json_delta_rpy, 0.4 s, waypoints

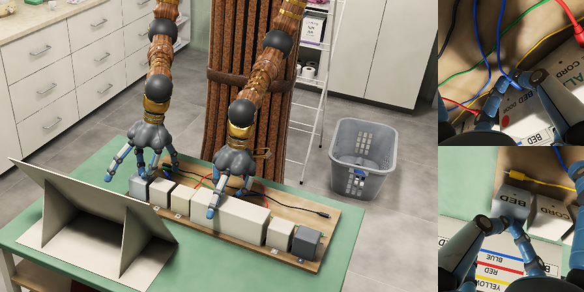R 636 -164 956, 16 -14 -98, 63 77 0, 0, tips 0 -7 179, 115 0 176, 0 7 179, -116 0 177. L 611 107 907, 18 -3 -98, 16 99 0, 3, tips 0 8 179, 139 0 161, 3 -14 181, -140 0 161. Camera 1744 360 1854, -81 -21 -55, -28 96 5

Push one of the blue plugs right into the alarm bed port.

{"right": {"position": {"x": 0.8, "y": 0.5, "z": -13.2}, "rotation": {"roll": 0.4, "pitch": 0.2, "yaw": 0.0}, "thumb": {"thumb_x": 0.0, "thumb_y": 6.5, "thumb_z": -3.3}, "index": {"index_x": -0.4, "index_y": 0.0, "index_z": 0.2}, "middle": {"middle_x": -0.1, "middle_y": -9.6, "middle_z": -5.2}, "ring": {"ring_x": 0.1, "ring_y": 0.0, "ring_z": 0.1}}, "left": {"position": {"x": 13.9, "y": -6.4, "z": 0.0}, "rotation": {"roll": -0.3, "pitch": -0.9, "yaw": -0.1}, "grip": 0.00, "thumb": {"thumb_x": 0.0, "thumb_y": -0.7, "thumb_z": -2.3}, "index": {"index_x": 1.7, "index_y": 0.0, "index_z": -0.9}, "middle": {"middle_x": -5.2, "middle_y": 8.5, "middle_z": -4.0}, "ring": {"ring_x": -0.3, "ring_y": 0.0, "ring_z": -0.6}}}
